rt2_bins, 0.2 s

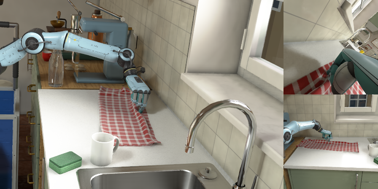R 629 825 18, 18 -4 -98, 91 37 15, 0, tips 25 52 96, 20 57 148, 7 52 88, -12 48 79, -26 46 71. Camera 2249 284 711, -89 30 -34, 28 95 11

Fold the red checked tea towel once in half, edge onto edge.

0 130 133 128 126 130 138 255 128 128 128 128 128 128 128 128 128 128 128 128 128 128 128
